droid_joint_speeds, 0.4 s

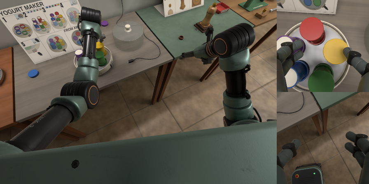R joints 13 29 135 26 -111 115, 491 -310 207, 54 -6 -84, -11 -99 0, 86, tips 0 -52 146, 12 51 147, -12 51 147. L joints 48 -13 61 -28 -85 117, 732 182 135, 43 27 -86, 40 -91 -8, 76, tips 0 48 145, 12 -45 146, -12 -46 146. Torso joints 746. Base. Camera 118 -10 638, 46 -5 -89, -12 -99 0

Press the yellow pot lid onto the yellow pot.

[0.01, -0.01, -0.01, -0.01, 0.00, -0.01, 0.32, 0.000, 0.000, 0.000, 0.000, 0.000, 0.000, 0.000, 0.000, 0.000, -0.11, 0.06, 0.06, 0.04, 0.07, -0.02, 0.39, 0.000, 0.000, 0.000, 0.000, 0.000, 0.000, 0.000, 0.000, 0.000, 0.000, 0.000, 0.000, 0.000]
